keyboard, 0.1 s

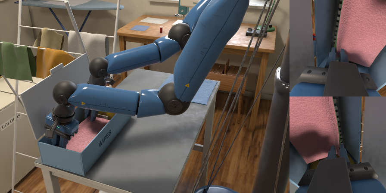R -220 626 988, -26 96 10, -89 -28 36, 16. L -296 626 801, -26 96 11, 89 28 -35, 16. Base. Camera 679, -1 48 88, 100 1 0

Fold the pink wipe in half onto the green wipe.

R> w1 L> a1
